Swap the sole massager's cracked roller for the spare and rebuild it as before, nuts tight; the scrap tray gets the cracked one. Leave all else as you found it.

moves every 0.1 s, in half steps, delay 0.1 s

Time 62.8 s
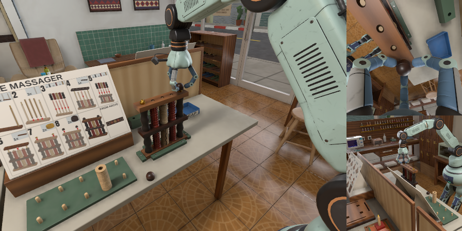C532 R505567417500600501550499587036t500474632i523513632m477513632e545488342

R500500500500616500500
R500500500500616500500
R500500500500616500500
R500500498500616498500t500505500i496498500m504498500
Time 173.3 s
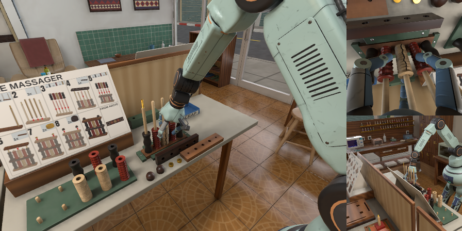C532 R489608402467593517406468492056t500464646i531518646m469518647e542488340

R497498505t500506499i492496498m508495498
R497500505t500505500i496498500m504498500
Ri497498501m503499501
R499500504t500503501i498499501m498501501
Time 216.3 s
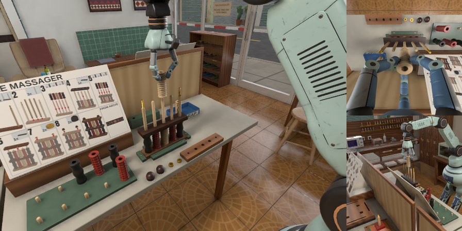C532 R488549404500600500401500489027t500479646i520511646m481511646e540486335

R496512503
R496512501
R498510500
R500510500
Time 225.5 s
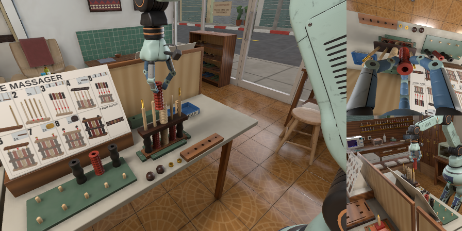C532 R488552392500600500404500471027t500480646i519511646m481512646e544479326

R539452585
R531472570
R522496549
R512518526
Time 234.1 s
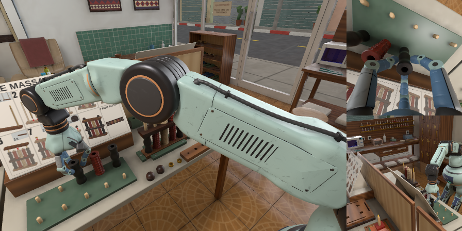C532 R415608355500600500412500452030t500478647i520512647m480512647e494529324

Rt500512494i485490492m516491492
hold
hold
R500490500
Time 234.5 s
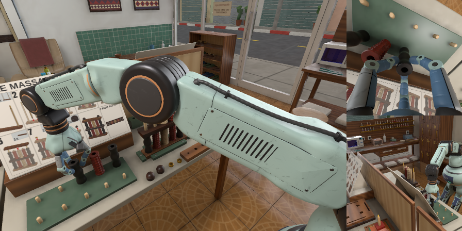C532 R415608355500600500412500452028t500479646i519511646m481511646e494529324

R500476500
R500458500
R502440500
R506418501
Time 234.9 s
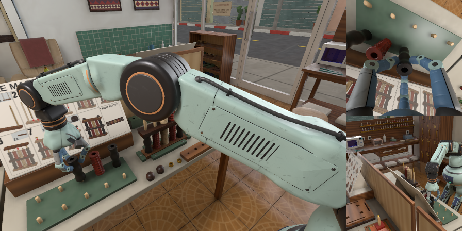C532 R415602355500600500412500452027t500479646i519511646m481511646e495525324

R515402504
R534396509
R555396514
R576404519
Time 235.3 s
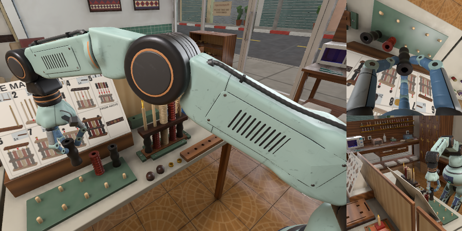C532 R419584356500600500412500452027t500479646i519511646m481511646e499517324

R590420523
R601432527
R605444529
R608450534
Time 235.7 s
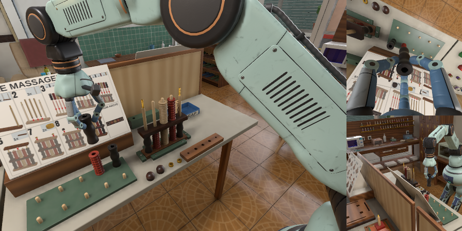C532 R441564361500600500412500452027t500479646i519511646m481511646e520492323

R609452540
R606454547
R603454555
R596454562
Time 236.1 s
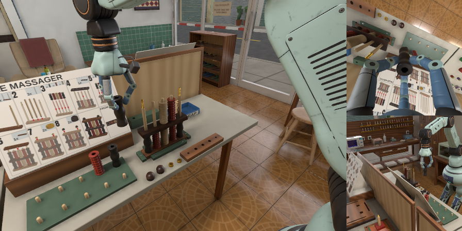C532 R461555369499600500412499452027t500479646i519511646m481511646e533482322

R592452571
R583454579
R578454585
R572456590
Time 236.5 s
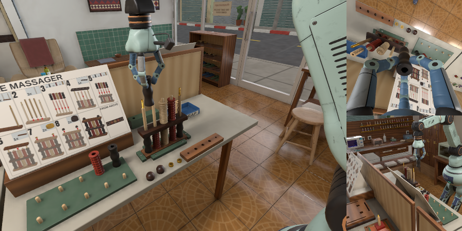C532 R481545384500600500412500452027t500479646i519511646m481511646e543479323

R569460597
R565468597
R565480593500502500500
R554502575
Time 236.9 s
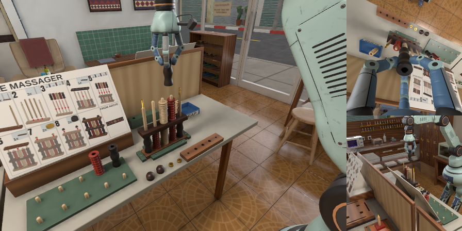C532 R496536404500600500412500452027t500479646i519511646m481511646e545483333

R536522553
R518536528
R507542509
R500528500
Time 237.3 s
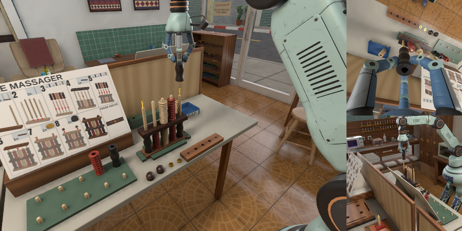C532 R505540416500600499412500453027t500479646i519511646m481511646e546487341

hold
hold
R500500500
hold
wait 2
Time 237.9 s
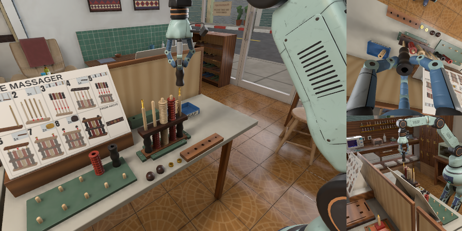C532 R505543416500600500412500453027t500479646i519511646m481511646e546487341

R500502500
R500506500500500502500
R500510502
R500512502500500502500
R500512502
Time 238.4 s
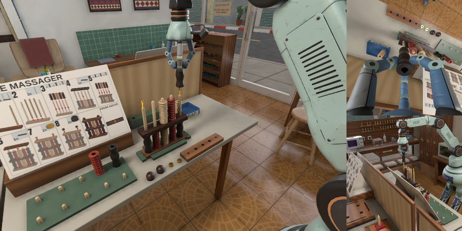C532 R505545417499600500412499453027t500479646i519511646m481511646e546487340

R500510500
R500510500
R500512500
R500512500
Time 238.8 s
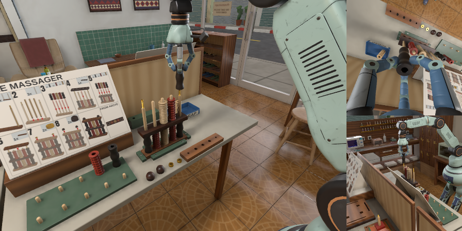C532 R505548417499600500412499453027t500479646i519511646m481511646e546487340

R500510500
R500510500
R500512500
R500512500t500511496m516493492
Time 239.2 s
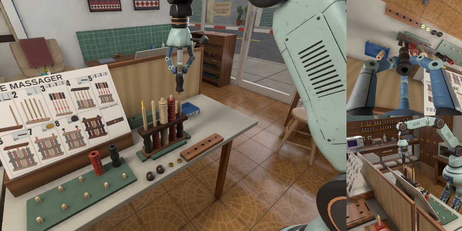C532 R505550417499600500412499453027t500479646i519511646m481511646e546487340

R500510500
R502510500
R502512500
R500512500
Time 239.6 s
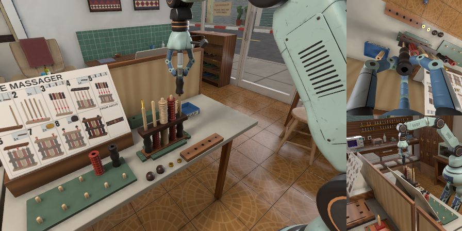C532 R505552417499600500412499453027t500479646i519511646m482511645e546487340

R500510500
R500510498
R500510500i484492492m514492493
R500510500
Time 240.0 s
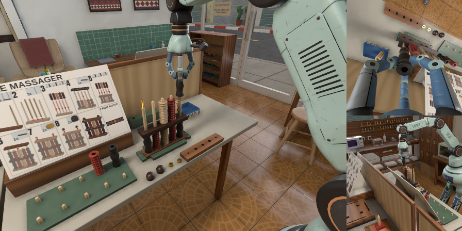C532 R505555416499600500412499453027t500479646i519511646m482511645e546487340

R500508500
hold
hold
R500522500
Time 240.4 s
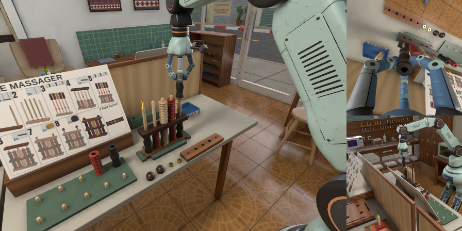C532 R505556417499600500412499453027t500479646i519511646m481511646e546487340

R500548500
R500568500
R500572500
R500564498
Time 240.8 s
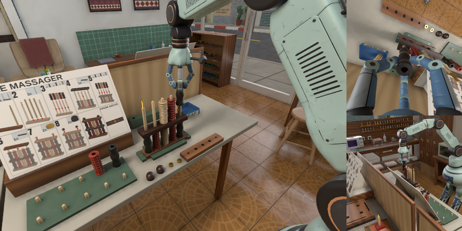C532 R505567417499600500412499453027t500479646i519511646m481511646e546488341

R500550498
R500536498
R500526500t500508497i489493495m511494495
R500514500t500503499i496498499m504498499
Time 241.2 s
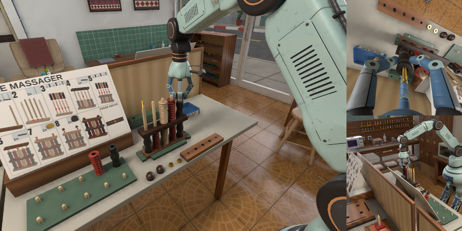C532 R505577417499600500412499453027t500478646i519511646m481511646e545490343

Rt500499500i501501500m499501500
Rt500497500i503502500m498502500
Rt500496500i504502500m497502500
hold
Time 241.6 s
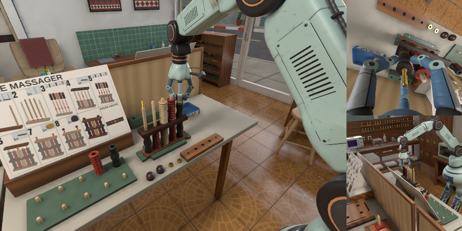C532 R505578417499600500412499453033t500476647i521512646m479512646e544490344

hold
Rt500498500
Rm499500500
Ri501500500m499501500
Rt500499500
hold
Ri501501500m499500500
R500496500
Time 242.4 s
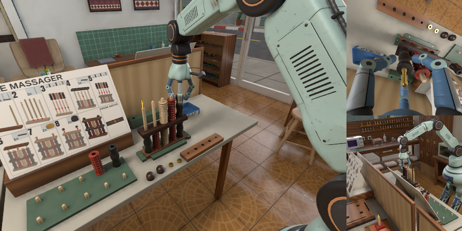C532 R505578417499600500412499453040t500472647i524514646m476514646e544490344

R500472500
R500446500
R500430500
R498424500
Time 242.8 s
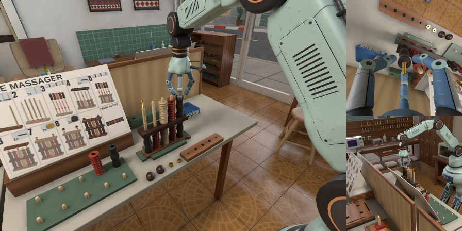C532 R505569416499600500412499453041t500472647i525514646m475514646e546488342

R491428491500504500500
R476440477498508500500
R452458451498514500500
R433480429500518498500
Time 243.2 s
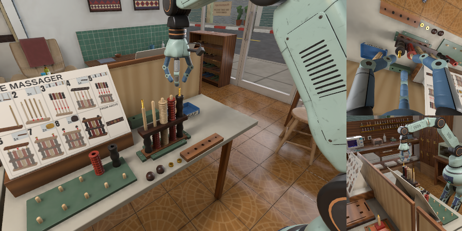C532 R502556413498600500410498457041t500472647i525514646m475514646e546486339

R418498415500518498500
R416510413500516500500
R413518416500514500500
R407520421498514500500
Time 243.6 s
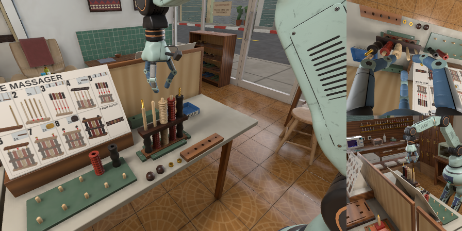C532 R482557393499600500405500470041t500472647i525515646m475514646e540483329

R402520426498516500500
R397520431500516500500
R393522437500514500500
R393522445498514502500
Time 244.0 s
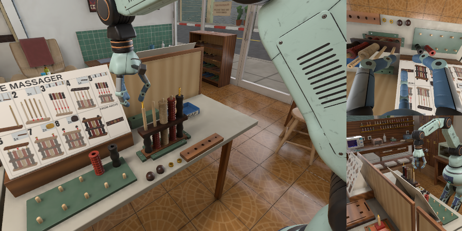C532 R459561377500600500402500481041t500472647i525515646m475514646e529488327

R392528452498516502500
R394538455500516502500
R403558460500516502500
R422578467500518500500
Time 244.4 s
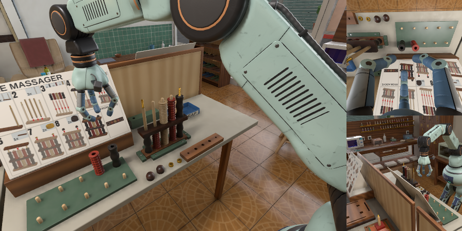C532 R439568368500600500400500492041t500472647i525515646m475514646e517497327

R446598480500518500500
R466608487500516502500
R485590494500510502500
R496560499500506502500
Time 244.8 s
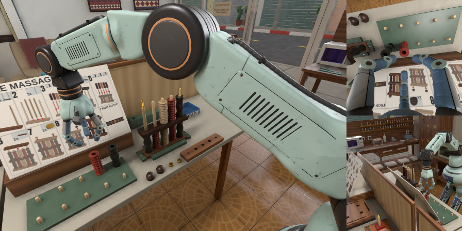C532 R428589364501600500400501504041t500472647i525515646m475514646e505510327

R502532500
R502510502
hold
R500500500
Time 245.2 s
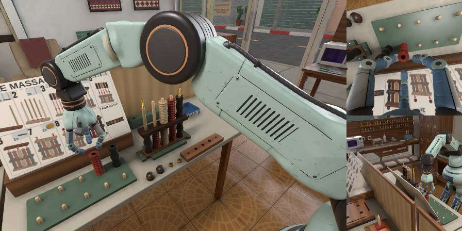C532 R428595364500600500400500506041t500472647i525515646m475514646e504512328

hold
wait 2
R500524502
R500546502
R500550502
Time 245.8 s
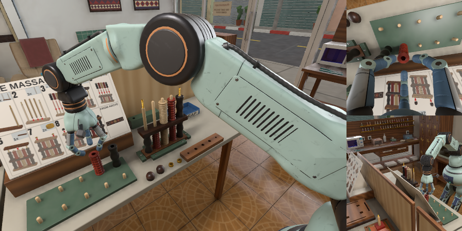C532 R428598364500600500400500506041t500472647i525515646m475514646e504513328

R500544502
R500536502
R500526500
R500514500
